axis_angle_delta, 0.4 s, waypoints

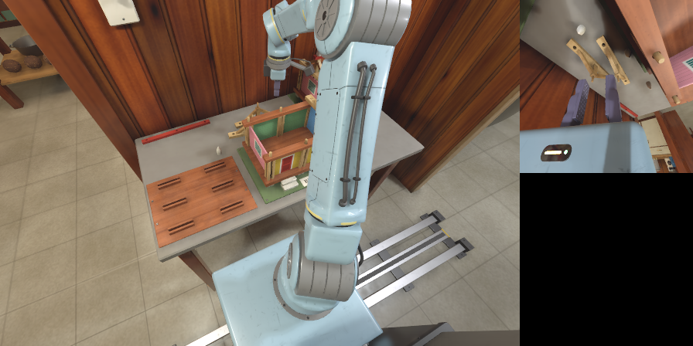R 567 -165 163, 0 0 -100, -89 46 0, 26. Base. Camera 6 154 611, 53 -24 -81, -42 -91 0

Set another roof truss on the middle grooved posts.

position: 6.3 3.5 -7.4; rotation: -0.01 -0.01 1.00 26.9
base: 0.0 0.0 0.0
